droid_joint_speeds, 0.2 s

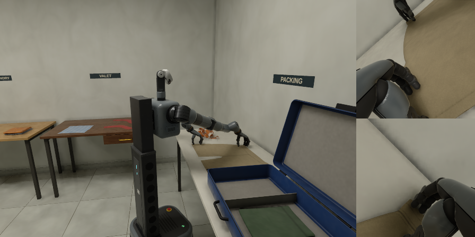R joints 67 7 -65 20 39 -45 56, 791 -122 27, 0 -1 -100, 97 -23 0, 50, tips 17 14 124, 27 80 125, 6 80 125, -16 80 121. L joints 47 71 -70 113 -135 40 -135, 481 144 23, 0 0 -100, -91 41 0, 50, tips 17 -14 124, 27 -80 125, 6 -80 125, -16 -80 121. Torso joints 672. Base. Camera -606 -1299 723, 51 83 -25, 85 -53 -2

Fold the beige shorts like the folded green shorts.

[0.12, -0.09, -0.49, -0.24, 0.51, 0.15, -0.01, 0.48, 0.000, 0.000, 0.000, 0.000, 0.000, 0.000, 0.000, 0.000, 0.000, 0.000, 0.000, 0.000, -0.02, -0.01, -0.01, -0.02, -0.03, -0.02, 0.01, 0.47, 0.000, 0.000, 0.000, 0.000, 0.000, 0.000, 0.000, 0.000, 0.000, 0.000, 0.000, 0.000, 0.000, 0.000, 0.000, 0.00]
